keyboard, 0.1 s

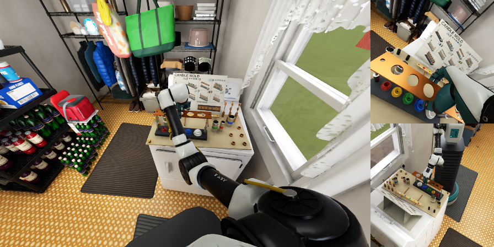R -24 454 575, 0 100 1, 12 -1 99, 51, tips 15 13 125, 25 79 125, 6 79 125, -10 42 56, -22 42 51. Base. Head -26 43. Camera 1558, 0 69 73, 100 0 0

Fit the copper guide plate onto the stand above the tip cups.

> a1 f4 s1 x14 ring -1 1 0
